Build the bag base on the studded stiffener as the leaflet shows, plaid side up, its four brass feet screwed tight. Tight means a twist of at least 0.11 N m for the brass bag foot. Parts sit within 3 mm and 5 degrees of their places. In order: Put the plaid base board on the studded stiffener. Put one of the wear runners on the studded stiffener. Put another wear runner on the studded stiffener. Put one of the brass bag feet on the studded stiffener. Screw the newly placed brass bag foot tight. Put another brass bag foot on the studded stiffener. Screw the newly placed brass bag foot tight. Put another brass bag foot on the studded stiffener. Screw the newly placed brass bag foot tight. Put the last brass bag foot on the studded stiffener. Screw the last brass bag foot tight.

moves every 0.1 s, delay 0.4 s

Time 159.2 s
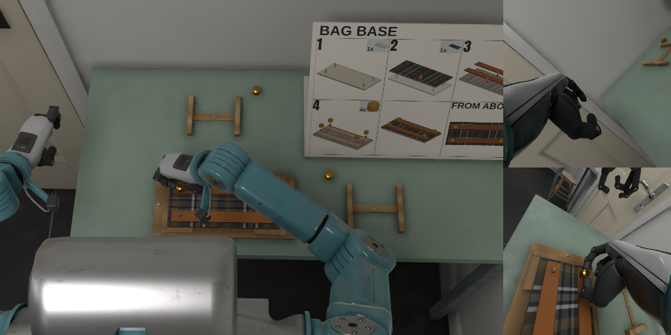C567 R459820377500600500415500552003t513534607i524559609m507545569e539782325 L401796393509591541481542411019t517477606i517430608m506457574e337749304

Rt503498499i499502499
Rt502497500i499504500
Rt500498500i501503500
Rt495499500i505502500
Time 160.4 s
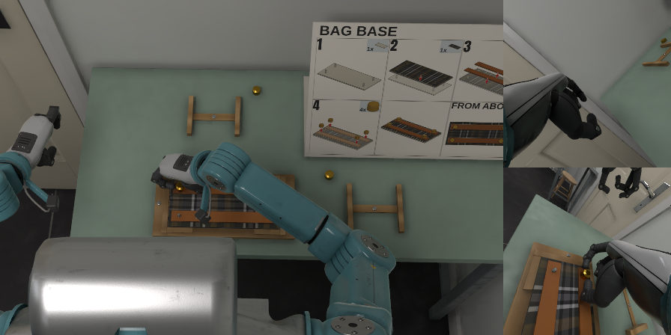C567 R459820377500600500415500552006t508532606i529561608m507545569e540782325 L401796393509591541481542411019t517477606i517430608m506457574e337749304

Rt507505498i495493496
Rt507505497
Rt508505497i494493496
Rt508506497
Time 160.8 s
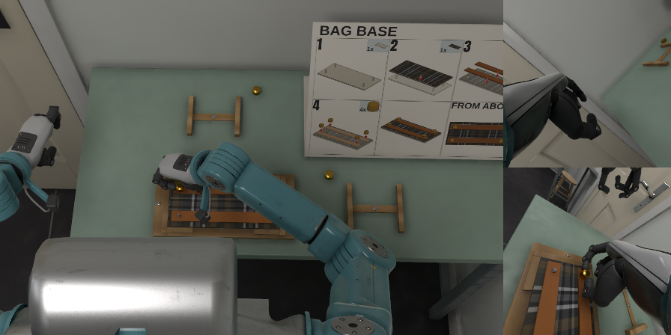C567 R459820377500600500415500552001t510536606i527558608m507545569e539782325 L401796393509591541481542411019t517477606i517430608m506457574e337749304

Rt508507496i496492495
Rt507507496i499492496
Ri500492496
Rt502499500i499501500
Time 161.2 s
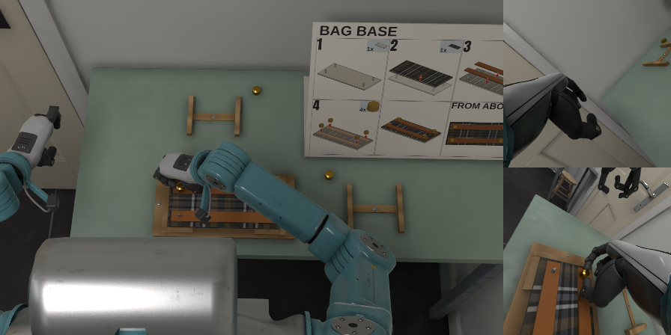C567 R459820377500600500415500552003t513534607i522560609m507545569e539782325 L401796393509591541481542411019t517477606i517430608m506457574e337749304

Rt502497500i499504500
Rt500497500
Rt497498499i503503499
Rt491500500i507500500
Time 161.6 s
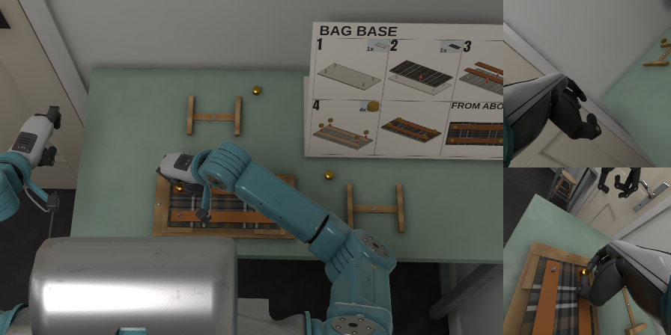C567 R460820377500600500415500552004t519533606i518560609m507545569e540782325 L401796393509591541481542411019t517477606i517430608m506457574e337749304

Rt488502500i510498500
Rt490503500i508496500
Rt496504500i503494499
Rt503507499i498492498
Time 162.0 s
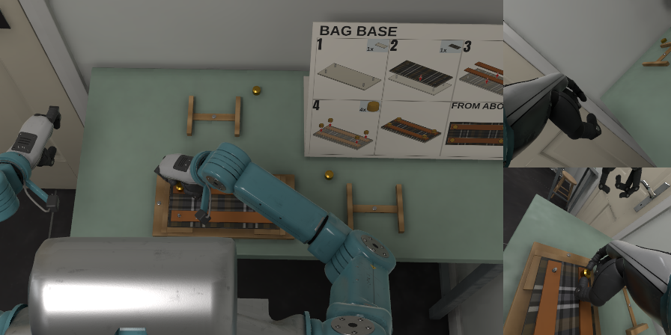C567 R459820376500600500415500552009t518530606i520564608m507545569e540782325 L401796393509591541481542411019t517477606i517430608m506457574e337749304

Rt506509498i495491497
Rt506507498
Rt506506498
Rt507505497i496493496
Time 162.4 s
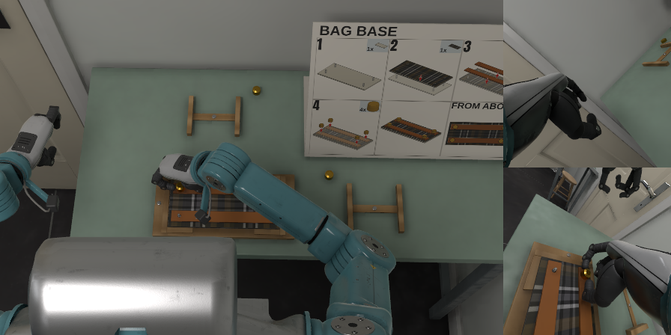C567 R459820376500600500415500552003t507534606i528559608m507545569e539782325 L401796393509591541481542411019t517477606i517430608m506457574e337749304

Ri495493496
Rt507506496
Rt507507496i495493495
Rt507507496
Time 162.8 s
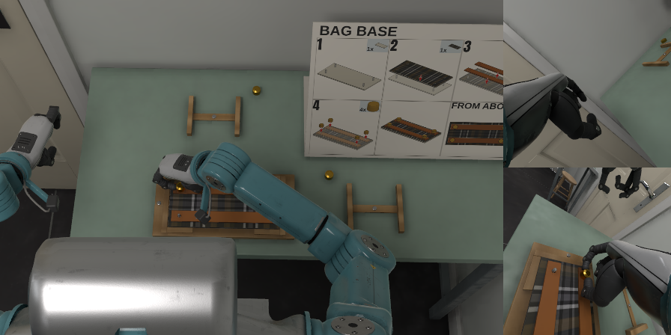C567 R459820377500600500415500552001t510535607i527558609m507545569e539782325 L401796393509591541481542411019t517477606i517430608m506457574e337749304

Rt507507496i498492496
hold
Rt503499499i499500499
Rt502498500i499503500
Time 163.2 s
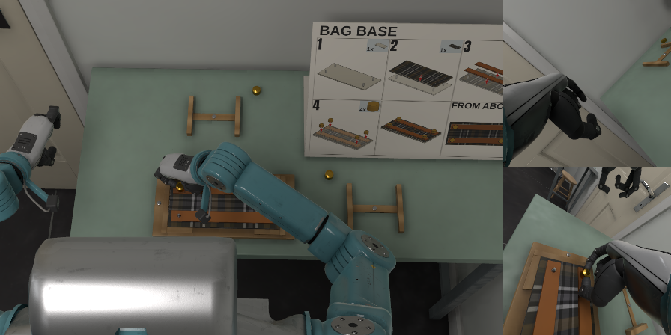C567 R459820377500600500415500552004t515534607i521560609m507545569e540782325 L401796393509591541481542411019t517477606i517430608m506457574e337749304

Rt502497500i499505500
Rt499498500i501503500
Rt493499500i505501500
Rt489501500i509498500
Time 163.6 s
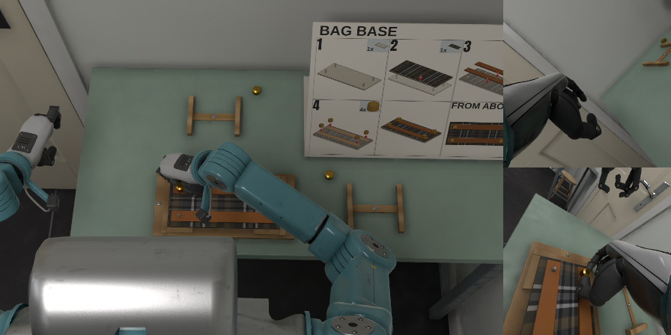C567 R459820377500600500415500552005t519532606i519561608m507545569e540782325 L401796393509591541481542411019t517477606i517430608m506457574e337749304

Rt489502500i510496500
Rt494503499i506495499
Rt500506499i500493498
Rt504509498i495491497
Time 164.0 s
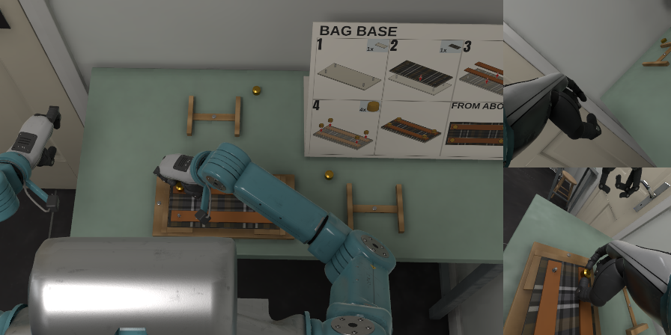C567 R459820376500600500415500552009t516530606i521564608m507545569e540782325 L401796393509591541481542411019t517477606i517430608m506457574e337749304

Rt505509498i494491497
Rt506506498i495493497
Rt507506497i496494496
Rt508506497i496494496
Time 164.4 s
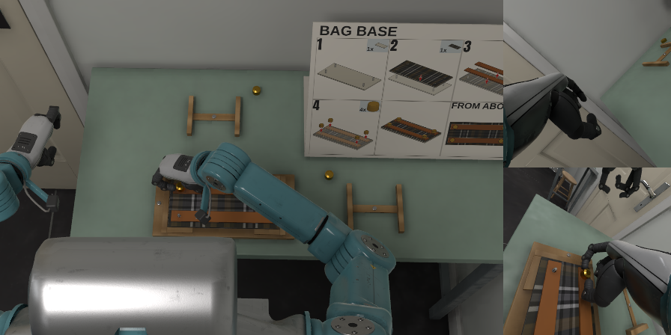C567 R459820376500600500415500552002t509534606i528558607m507545569e539782325 L401796393509591541481542411019t517477606i517430608m506457574e337749304

Ri496494496
Rt508507496i495493496
Rt508507496
Rt508507496i497492496
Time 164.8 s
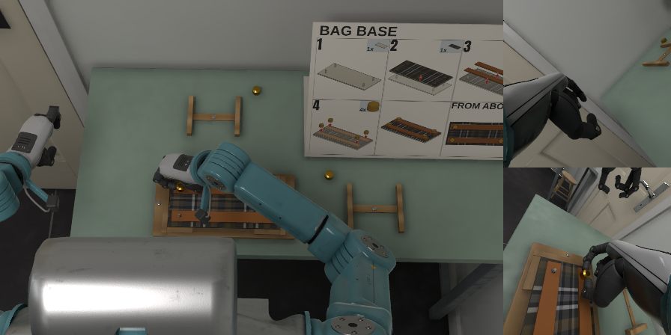C567 R459820377500600500415500552002t510535607i526558609m507545569e539782325 L401796393509591541481542411019t517477606i517430608m506457574e337749304

hold
hold
Rt502499499i499502499
Rt502498499i499505499
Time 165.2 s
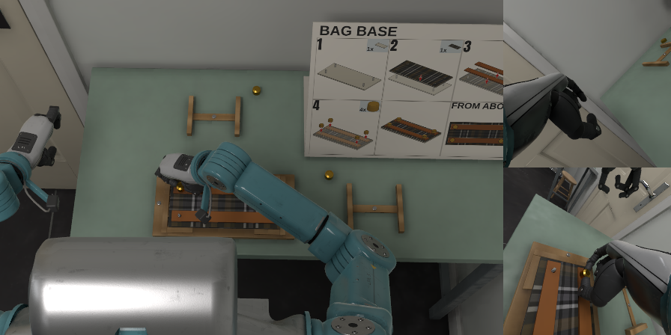C567 R459820377500600500415500552004t516533607i520560609m507545569e540782325 L401796393509591541481542411019t517477606i517430608m506457574e337749304

Rt500498499
Rt495499500i503502500
Rt490500500i508499500
Rt488502500i510497500
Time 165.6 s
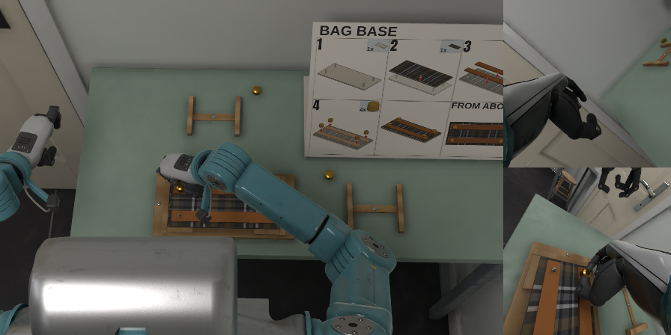C567 R460820377500600500415500552006t520532606i518561608m507545569e540782325 L401796393509591541481542411019t517477606i517430608m506457574e337749304

Rt492503500i508496500
Rt498505499i502494499
Rt503508499i497492498
Rt506509498i495490497
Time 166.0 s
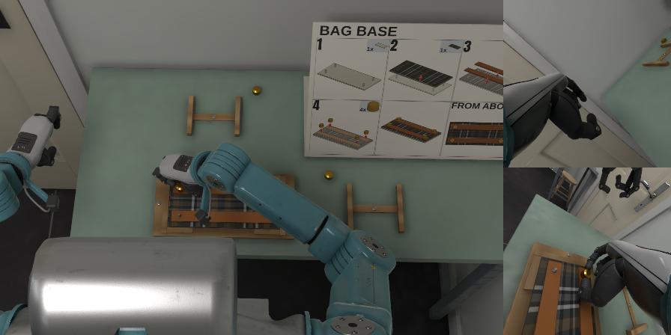C567 R459820376500600500415500552008t513531606i524564608m507545569e540782325 L401796393509591541481542411019t517477606i517430608m506457574e337749304

Rt506506498i496493497
Ri495493497
Rt507505497
Rt507506497i495493496
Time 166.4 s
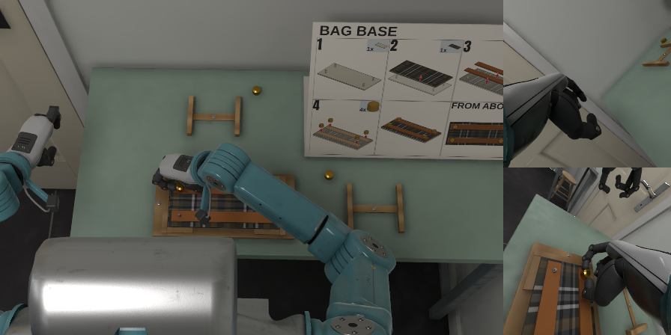C567 R459820376500600500415500552001t509536606i527558608m507545569e539782325 L401796393509591541481542411019t517477606i517430608m506457574e337749304

Rt507506497i496493496
Rt507507496i496493496
Rt507507496i496493496
Rt507507496
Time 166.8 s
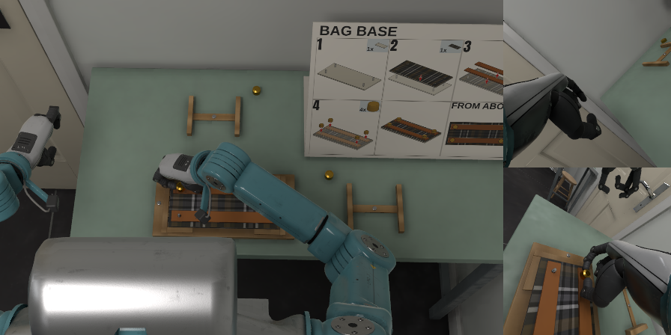C567 R459820377500600500415500552002t512534607i525559609m507545569e539782325 L401796393509591541481542411019t517477606i517430608m506457574e337749304

hold
Rt503499499i500501499
Rt502498499i500504499
Rt501497500i499504500
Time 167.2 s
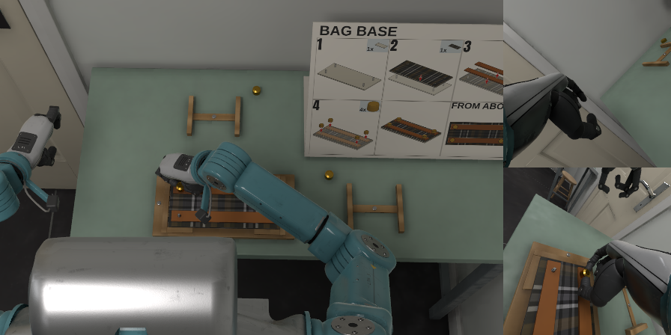C567 R459820377500600500415500552004t517533607i519560609m507545569e540782325 L401796393509591541481542411019t517477606i517430608m506457574e337749304

Rt498498500i502503500
Rt492500500i506500500
Rt488502500i510498500
Rt489502500i509496500
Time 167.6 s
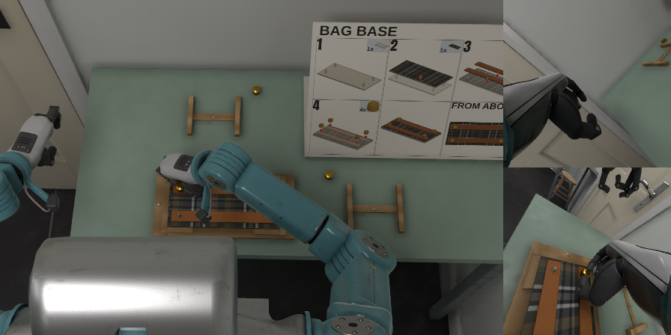C567 R460820377500600500415500552007t520531606i518563608m507545569e540782325 L401796393509591541481542411019t517477606i517430608m506457574e337749304

Rt495503500i504495500
Rt502506499i499493498
Rt505509498i495491497
Rt506508498i495492497
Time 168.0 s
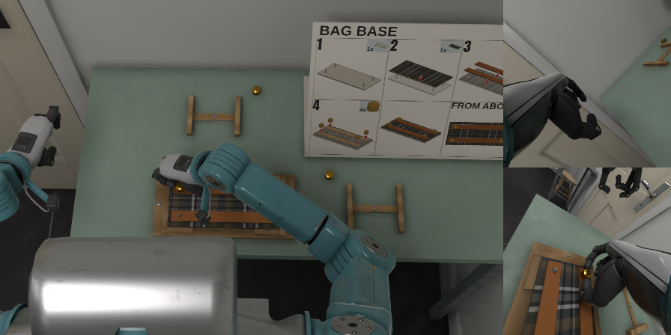C567 R459820376500600500415500552008t510531606i526563608m507545569e540782325 L401796393509591541481542411019t517477606i517430608m506457574e337749304

Rt506506498
Rt507506497
Rt507506497i496493496
Rt508506497
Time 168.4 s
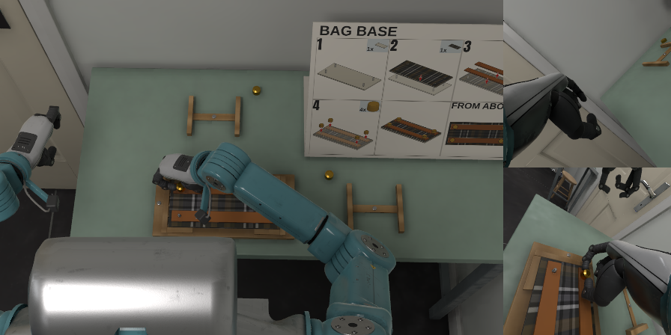C567 R459820377500600500415500552001t509535606i527558608m507545569e539782325 L401796393509591541481542411019t517477606i517430608m506457574e337749304

Rt508506496i495493495
Rt508507496i496493496
Rt508507496
Ri499492496
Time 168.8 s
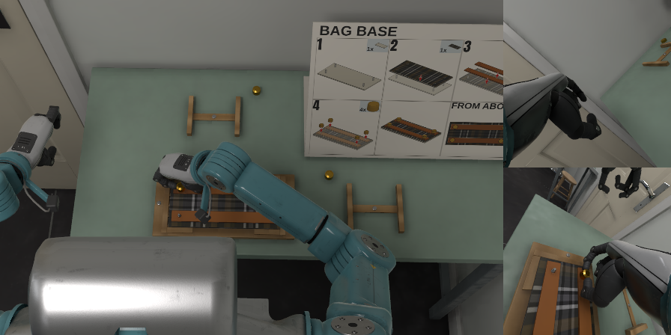C567 R459820377500600500415500552002t511534607i525559609m507545569e539782325 L401796393509591541481542411019t517477606i517430608m506457574e337749304

Rt503500499i499500499
Rt502499499i499503500
Rt501497499i499505500
Rt499498499i500503499
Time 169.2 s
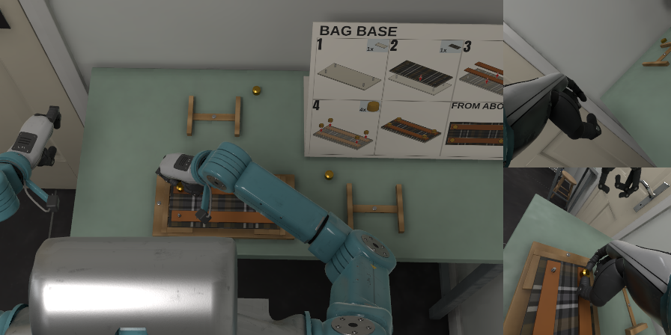C567 R460820377500600500415500552004t518533607i519560609m507545569e540782325 L401796393509591541481542411019t517477606i517430608m506457574e337749304

Rt494499500i504502500
Rt490501500i509499500
Rt489502500i511496500
Rt493503500i507495500
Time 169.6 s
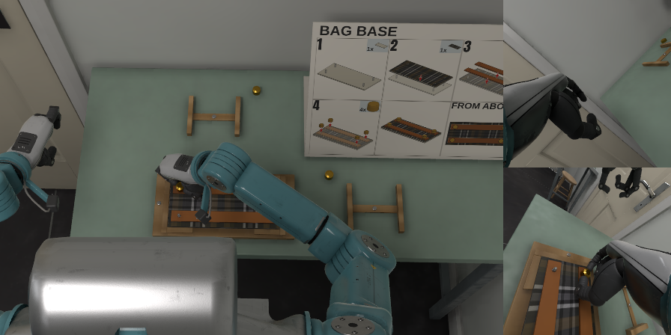C567 R459820376500600500415500552008t520531606i518564608m507545569e540782325 L401796393509591541481542411019t517477606i517430608m506457574e337749304

Rt499505500i501493499
Rt504508498i496491497
Rt505509498i494491497
Rt506506498i495493497
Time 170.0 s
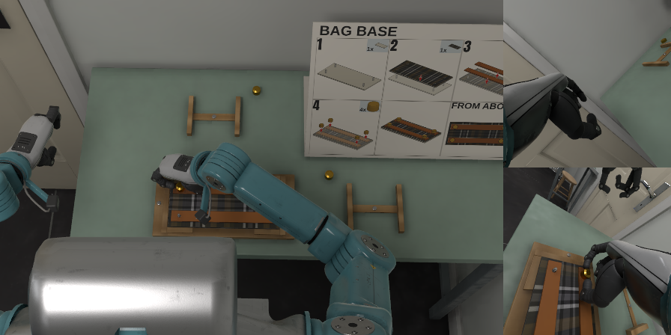C567 R459820376500600500415500552007t509532606i528562608m507545569e539782325 L401796393509591541481542411019t517477606i517430608m506457574e337749304

hold
Rt507506497i496493496
Ri495493496
Rt507506496
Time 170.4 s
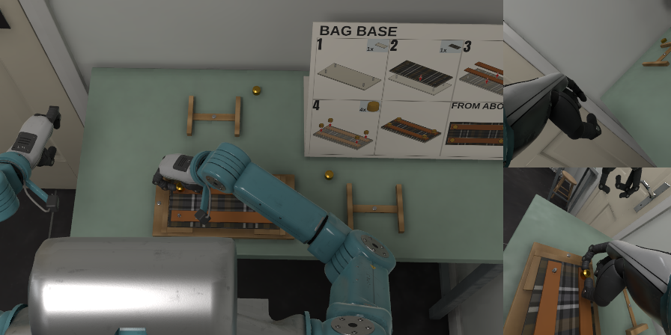C567 R459820376500600500415500552001t509536606i527558609m507545569e539782325 L401796393509591541481542411019t517477606i517430608m506457574e337749304

Rt507507496i495493495
Rt507507496
hold
Rt505508496i501492496
